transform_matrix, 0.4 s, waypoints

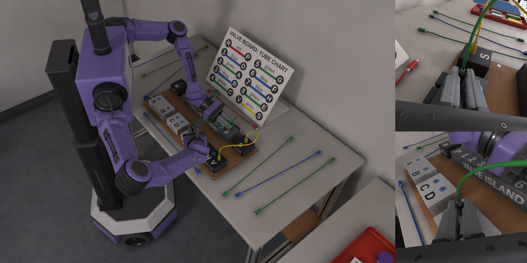R 368 -141 891, -1 91 -41, 100 2 0, 11. L 537 -128 890, 67 -65 -35, -70 -71 0, 11. Base. Camera 296 -1138 2045, 6 65 -76, 99 -11 -2
right matrix: -0.006 1.000 -0.014 0.368 0.414 0.016 0.910 -0.141 0.910 -0.001 -0.414 0.891; gripper: 0.011
left matrix: 0.252 -0.699 0.669 0.537 -0.250 -0.715 -0.653 -0.128 0.935 -0.003 -0.355 0.890; gripper: 0.011
base: 0.000 0.000 0.000

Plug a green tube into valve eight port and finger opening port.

right matrix: -0.007 1.000 -0.013 0.369 0.414 0.015 0.910 -0.142 0.910 0.001 -0.414 0.893; gripper: 0.000
left matrix: 0.253 -0.700 0.668 0.536 -0.251 -0.714 -0.653 -0.128 0.934 -0.002 -0.357 0.891; gripper: 0.000
